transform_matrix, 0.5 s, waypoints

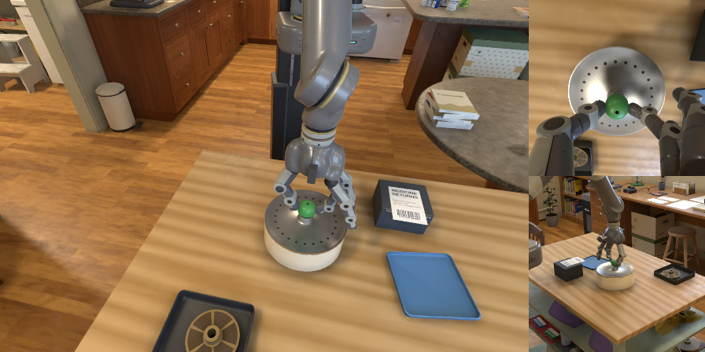R 614 -85 127, 0 0 -100, 26 97 0, 32, tips 0 -29 175, 30 94 176, 0 27 177, -30 95 176. Base. Camera 1043 -203 594, -75 4 -66, 5 100 0
matrix: -0.966 0.257 0.004 0.614 0.257 0.966 0.001 -0.085 -0.004 0.002 -1.000 0.127; gripper: 0.032; thumb: 0.000 -0.029 0.175; index: 0.030 0.094 0.176; middle: 0.000 0.027 0.177; ring: -0.030 0.095 0.176
base: 0.000 0.000 0.000

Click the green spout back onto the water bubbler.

matrix: -0.966 0.258 0.004 0.614 0.258 0.966 -0.002 -0.085 -0.005 -0.001 -1.000 0.129; gripper: 0.048; thumb: 0.000 -0.039 0.176; index: 0.030 0.103 0.172; middle: 0.000 0.036 0.178; ring: -0.030 0.103 0.172
